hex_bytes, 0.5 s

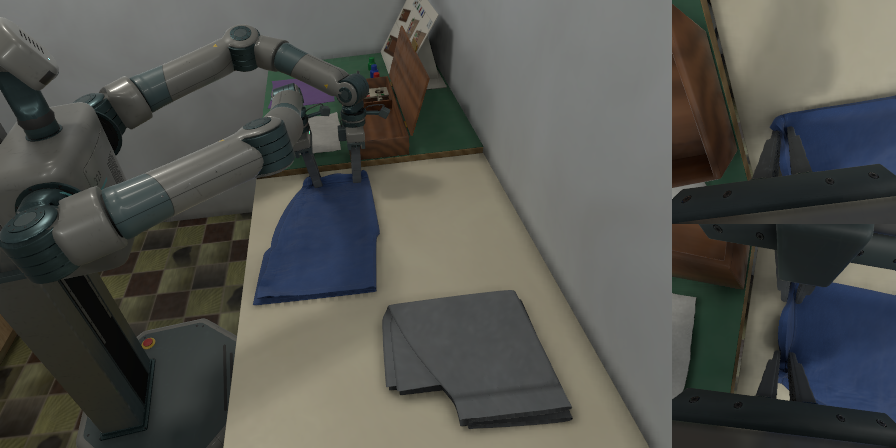R -134 791 1144, 18 98 -7, 6 -8 -99, 15. L -19 792 1152, -3 100 -9, 6 -8 -99, 14. Base. Camera 810, -6 64 76, 100 10 0

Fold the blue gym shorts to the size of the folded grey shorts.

80480B7EA8017F581BF4C8048047F17F7802801F47800800800
